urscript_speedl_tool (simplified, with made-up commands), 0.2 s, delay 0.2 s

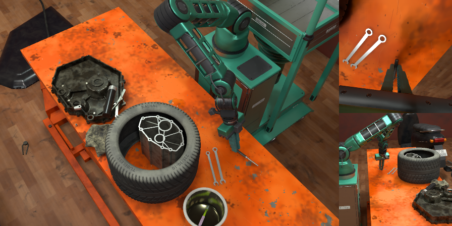R 302 1354 790, 25 94 -24, 67 1 74, 10. Camera 1395, 0 81 59, 100 -1 0

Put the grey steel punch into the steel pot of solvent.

speedl(in_tool([-0.059, -0.207, -0.141, 0.32, 0.44, -0.63]), a=5)
rq_move(255)
